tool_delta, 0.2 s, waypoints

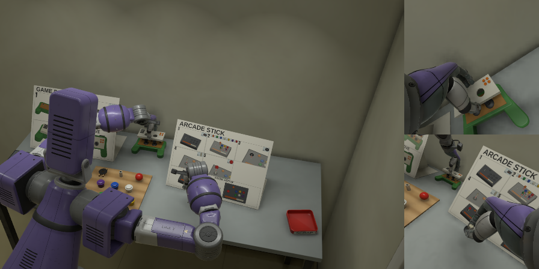R -18 1287 1228, -21 98 3, 14 0 99, 1, tips 15 34 124, 16 55 125, 7 45 63, -10 43 56. L -194 1327 1597, 0 100 2, -19 2 -98, 49, tips 15 -14 125, 24 -78 125, 6 -79 125, -10 -44 55. Base. Camera 1400, 2 64 77, 100 -4 0

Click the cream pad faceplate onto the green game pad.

R500500500500500500499t502512496i502488495m500500500r500499500 L501501501501501501485t504456486i498524495m499522493r500500500
